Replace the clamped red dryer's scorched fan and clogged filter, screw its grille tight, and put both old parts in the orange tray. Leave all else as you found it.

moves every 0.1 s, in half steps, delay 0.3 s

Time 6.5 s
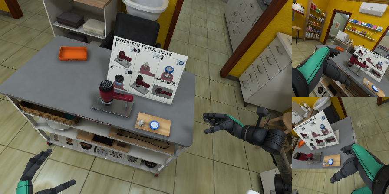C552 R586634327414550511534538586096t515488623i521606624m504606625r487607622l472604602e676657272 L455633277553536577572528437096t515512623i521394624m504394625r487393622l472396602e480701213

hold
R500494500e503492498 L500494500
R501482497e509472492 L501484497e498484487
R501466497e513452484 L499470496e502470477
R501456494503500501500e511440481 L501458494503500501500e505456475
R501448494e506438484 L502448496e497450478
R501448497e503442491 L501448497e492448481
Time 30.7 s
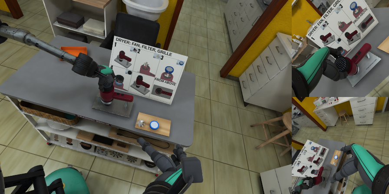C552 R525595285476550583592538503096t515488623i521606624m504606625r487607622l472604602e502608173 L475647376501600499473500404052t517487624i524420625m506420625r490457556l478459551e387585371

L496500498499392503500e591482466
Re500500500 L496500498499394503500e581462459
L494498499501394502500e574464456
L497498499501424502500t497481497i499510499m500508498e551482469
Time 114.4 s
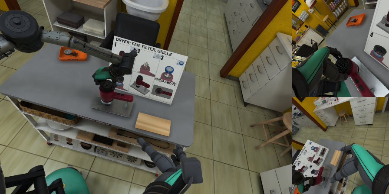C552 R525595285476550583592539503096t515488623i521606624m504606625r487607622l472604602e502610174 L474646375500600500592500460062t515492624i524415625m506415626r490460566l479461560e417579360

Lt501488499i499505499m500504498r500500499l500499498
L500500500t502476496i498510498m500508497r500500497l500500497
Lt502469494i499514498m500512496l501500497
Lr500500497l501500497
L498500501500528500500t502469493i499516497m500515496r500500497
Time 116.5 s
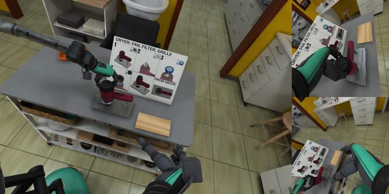C552 R525595285476550583592539503096t515488623i521606624m504606625r487607622l472604602e502609173 L475646376499600501403499476051t514486624i525420625m506421625r490458556l478458551e368583371

L498500497496588501500e545540506
L498500497498596501500
L498500497498606501500
L497498495498588501500
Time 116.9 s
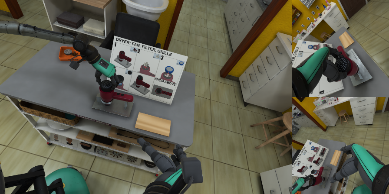C552 R525595285476550583592539503096t515488623i521606624m504606625r487607622l472604602e502609173 L475646376500600501410500543051t515487624i524420625m506421625r490457556l478458551e373590372

L498498497498556501500
L496498498498536501500
L493498497498530501500t500470494i499517498m501514497
L493498497501528502500
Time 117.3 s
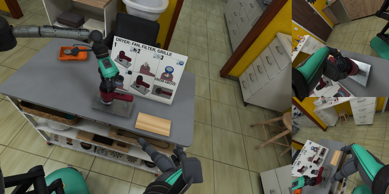C552 R525595285476550583592539503096t515488623i521606624m504606625r487607622l472604602e502609173 L475647376501600500450500587051t517487624i523420625m505422625r490457556l478458551e387593372

L493498497501528502500
L493498497501530502500
L494498499501530502500t498469493
L494498499501522502500
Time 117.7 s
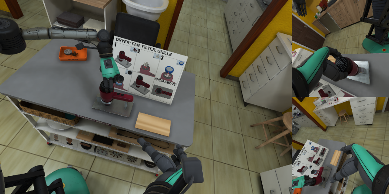C552 R525595285476550583592539503096t515488623i521606624m504606625r487607622l472604602e502609173 L475647376501600500466500594051t517487624i524421626m505422625r490457556l478458551e394593371

hold
Lt493469493i499516497
L497498499500500500500
Lt491469493m502512496
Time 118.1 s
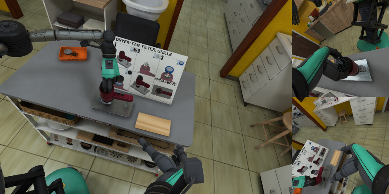C552 R525595285476550583592539503096t515488623i521606624m504606625r487607622l472604602e502609173 L475647375501600500482500598050t521488624i523421626m505423625r490457556l478458551e398594369

hold
Lt490469493
hold
Lt495479497i500511499m501509498
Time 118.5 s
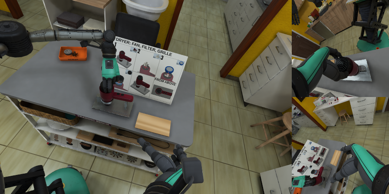C552 R525595285476550583592539503096t515488623i521606624m504606625r487607622l472604602e502609173 L475647375501600500481501598050t520488624i523421625m505423625r490457556l478458551e398594369

Lt497494500i500503500m501503500
Lt500501500i500499500m500499500
Lt500501500i500499500m500499500
L497498499t500501500i500498500m500498500
Lt500502500i500498500m500498500
Lt498505500i500494500m501493500r500501502l500501501
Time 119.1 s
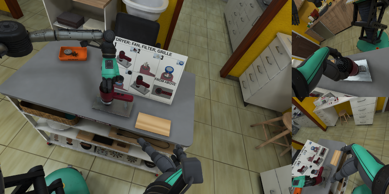C552 R525595285476550583592539503096t515488623i521606624m504606625r487607622l472604602e502609173 L475647375501600500481500598055t521490625i523419626m504421626r490457556l478458551e398594369

Lt497509500i500489500m501488500r500501504l501502503
Lt496510500i500488500m501487500r500502507l501502506
Lt497506500i500493500m501492500l500500504
Lr500500503l500501502
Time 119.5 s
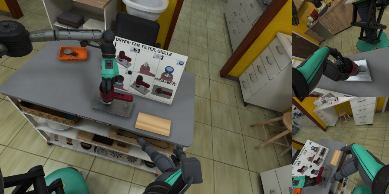C552 R525595285476550583592539503096t515488623i521606624m504606625r487607622l472604602e502609173 L475646375501600500482500598067t519495625i523413626m505414626r490458557l478459552e398594369

Lt499500500r500500502l500500502
Lr500500502
Lr500500502
Lr500500502l500500501
hold
L500494500l501500501
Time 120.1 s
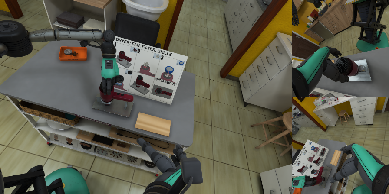C552 R525595285476550583592539503096t515488623i521606624m504606625r487607622l472604602e502609173 L475646375501600500482500598080t516501625i523406626m506406626r490460565l478460558e398594369

L500482500
L497466499l501501501
L493452497501494497500
L490448492501486494500
L483454489503472491500
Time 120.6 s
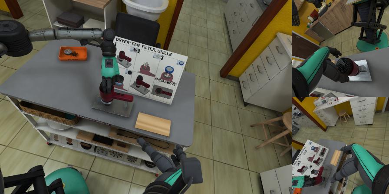C552 R525595285476550583592539503096t515488623i521606624m504606625r487607622l472604602e502609173 L475642375501600500481500598080t516501625i523406626m506406626r490460566l479461559e398593370

L478466486504458485500
L473470482504448481500
L471470478504446481500e385490500
L471470478504448481500
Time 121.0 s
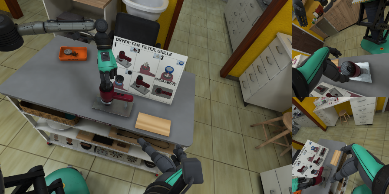C552 R525595285476550583592539503096t515488623i521606624m504606625r487607622l472604602e502609173 L472633373509600504459500591080t516501625i523406626m506406626r490460566l479461560e385590372

L474474479504452481500t499500500
L479476483503458483500
L483482485503464486500
L485486488502472489500
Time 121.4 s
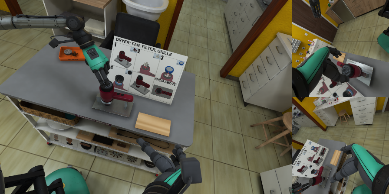C552 R525595285476550583592539503096t515488623i521606624m504606625r487607622l472604602e502609174 L467627369519598512431504573080t516501625i523406626m506406626r490460566l479461560e362589370

L490490492500482493500
L495494496501490497500
hold
L500500500500500500500
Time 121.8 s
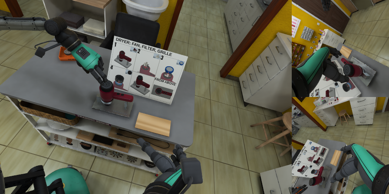C552 R525595285476550583592539503096t515488623i521606624m504606625r487607622l472604602e502609174 L464624367523596518418509557080t515501625i523406626m506406626r490460566l479461560e352591367

hold
hold
hold
hold
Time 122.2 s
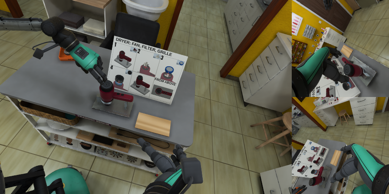C552 R525595285476550583592539503096t515488623i521606624m504606625r487607622l472604602e502609174 L464624367523595518417510555080t515501625i523406626m506406626r490460566l479461560e352591367

hold
hold
hold
hold
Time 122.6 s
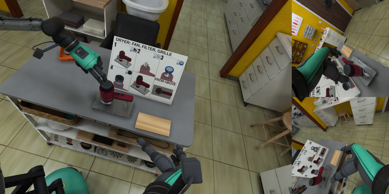C552 R525595285476550583592539503096t515488623i521606624m504606625r487607622l472604602e502609174 L464624367523595518417510555080t515501625i523406626m506406626r490460566l479461560e352591367

hold
hold
hold
hold
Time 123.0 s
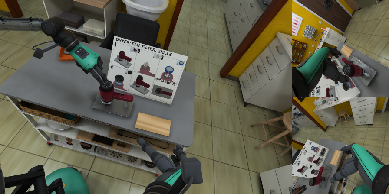C552 R525595285476550583592539503096t515488623i521606624m504606625r487607622l472604602e502609174 L464624367523595518417510555080t515501625i523406626m506406626r490460566l479461560e352591367

done
